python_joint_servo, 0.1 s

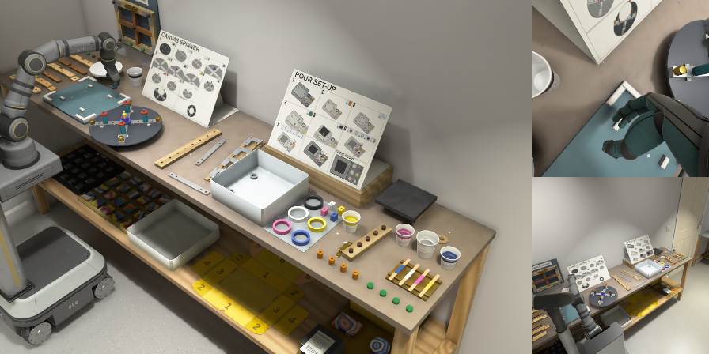R joints -9 30 -23 69 17 84 83, 541 0 936, 7 68 -73, -8 -73 -68, 30, tips 12 18 105, 20 60 105, 6 60 106. Torso joints 417. Base. Camera -820 -2094 2248, 60 52 -61, 66 -75 -1
arm.servo_j([-0.156, 0.517, -0.393, 1.211, 0.293, 1.459, 1.453])
arm.gripper.move(0.030)
arm.move_thumb(0.012, 0.018, 0.105)
arm.move_index(0.020, 0.060, 0.105)
arm.move_middle(0.006, 0.060, 0.106)
torso.move(0.417)
base.move(0.000, 0.000, 0.000)

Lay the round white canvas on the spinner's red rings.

arm.servo_j([-0.177, 0.479, -0.386, 1.296, 0.388, 1.386, 1.606])
arm.move_middle(0.006, 0.061, 0.106)
